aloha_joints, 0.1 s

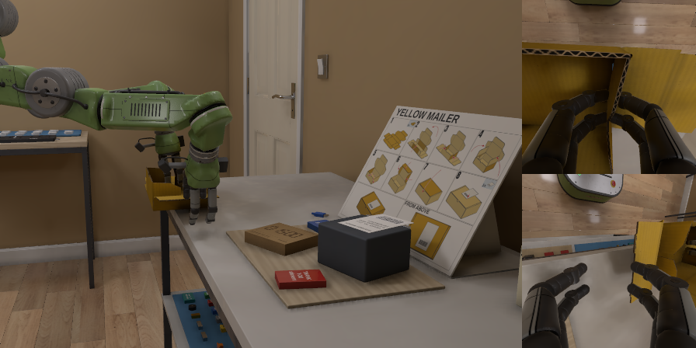R joints 25 13 57 20 75 -128 -66, 548 -281 831, 0 53 -85, -1 85 53, 62, tips 18 -39 147, 18 39 147, -18 36 146, -18 -39 146. L joints -11 -11 68 41 34 -110 -43, 546 115 804, 14 0 -99, 0 100 0, 0, tips 19 7 146, 18 -6 141, -18 -6 141, -18 7 141. Torso joints 686. Base. Camera 351 -1450 1123, 28 94 -18, 96 -28 0
[-0.190, -0.186, 1.184, 0.717, 0.591, -1.919, -0.758, 0.00, 0.019, 0.007, 0.146, 0.018, -0.006, 0.141, -0.018, -0.006, 0.141, -0.018, 0.007, 0.141, 0.432, 0.233, 0.989, 0.340, 1.313, -2.238, -1.155, 0.49, 0.018, -0.039, 0.147, 0.018, 0.039, 0.147, -0.018, 0.036, 0.146, -0.018, -0.039, 0.146, 0.686, 0.000, 0.000, 0.000]

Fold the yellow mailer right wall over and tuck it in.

[-0.189, -0.186, 1.181, 0.717, 0.591, -1.913, -0.761, 0.00, 0.019, -0.010, 0.137, 0.018, 0.011, 0.131, -0.018, 0.009, 0.132, -0.018, -0.009, 0.133, 0.410, 0.209, 0.983, 0.359, 1.298, -2.208, -1.159, 0.49, 0.018, -0.039, 0.146, 0.018, 0.039, 0.146, -0.018, 0.040, 0.147, -0.018, -0.039, 0.146, 0.686, 0.000, 0.000, 0.000]
